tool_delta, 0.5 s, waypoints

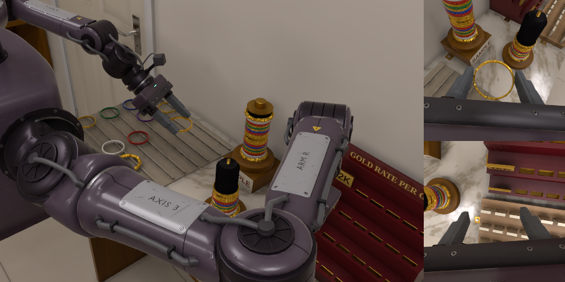R 203 629 587, 2 96 27, 78 15 -60, 78. L -54 608 870, 72 64 -26, -34 0 -94, 63. Base. Camera 797, 3 61 79, 100 -5 0

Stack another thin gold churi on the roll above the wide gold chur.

R500501500 L614581605497500503498 B500500500
